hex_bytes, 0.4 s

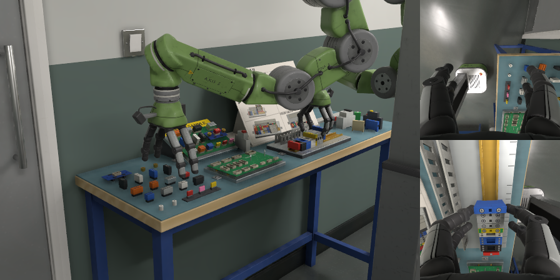R 383 478 1689, 1 100 0, 69 0 -73, 49, tips 18 -32 146, 18 33 147, -18 44 147, -18 -44 147. L -100 382 1073, 0 100 0, -66 0 75, 126, tips 18 74 147, 18 -74 147, -18 -74 147, -18 74 147. Base. Camera 545, 0 29 96, 100 1 0

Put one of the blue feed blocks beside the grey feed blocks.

7DD8068377C380181DBA5800800800800800800800800800800800800800800800800800800000800800800800800800800800800800800800800800800
